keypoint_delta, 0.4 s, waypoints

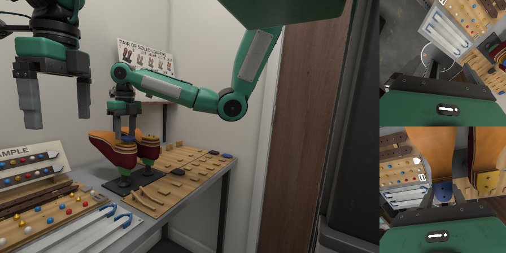R -220 156 642, 0 100 -1, 55 0 84, 48. L -227 52 335, 0 100 0, 7 0 100, 110. Base. Camera 353, 1 18 98, 100 -5 0

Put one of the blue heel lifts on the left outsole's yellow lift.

R499512500506501510495500492 L500500500 B500500500
